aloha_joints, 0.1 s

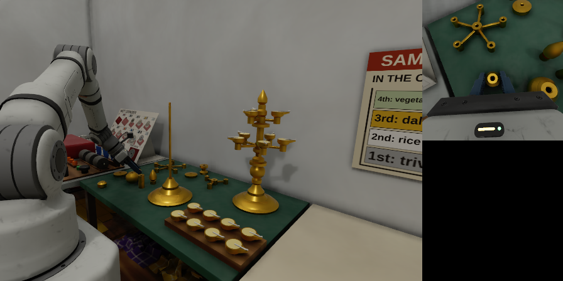R joints -52 57 82 -55 51 123, 567 425 21, 56 -32 -77, -50 -87 0, 33. Torso joints 449. Camera -26 -439 369, 78 59 -20, 61 -79 3
[-0.915, 0.993, 1.432, -0.967, 0.887, 2.142, 0.30, 0.449]

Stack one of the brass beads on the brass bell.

[-0.913, 0.950, 1.453, -0.953, 0.899, 2.117, 0.19, 0.449]
